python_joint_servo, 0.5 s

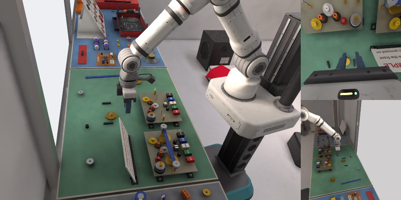R joints 4 36 101 0 43 7, 601 -37 78, -1 0 -100, 18 98 0, 27. Torso joints 531. Base. Camera 852 659 730, -35 -69 -63, -92 37 10
arm.servo_j([0.067, 0.636, 1.768, -0.005, 0.750, 0.119])
arm.gripper.move(0.027)
torso.move(0.531)
base.move(0.000, 0.000, 0.000)

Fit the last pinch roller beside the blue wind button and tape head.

arm.servo_j([0.064, 0.923, 1.258, -0.004, 0.968, 0.120])
